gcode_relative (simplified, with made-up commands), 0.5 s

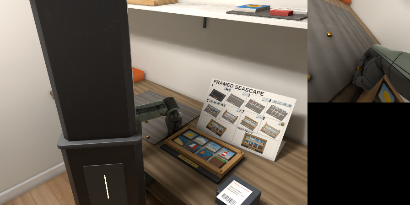R 318 -290 8, 1 0 -100, 93 -36 0, 6, tips 22 36 129, 24 71 131, 8 52 89, -13 48 80. Base. Camera -776 -137 782, 88 -5 -47, -7 -100 -3

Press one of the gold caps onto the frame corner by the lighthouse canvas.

G91 G1 X-0.6 Y-0.9 Z13.4 A0.0 B0.0 C0.0 S0.0
M100 (thumb) 0.9 4.7 -1.7
M100 (index) 0.9 -5.0 -1.6
M100 (middle) 0.1 -0.8 -8.0
M100 (ring) 0.0 0.1 -5.2
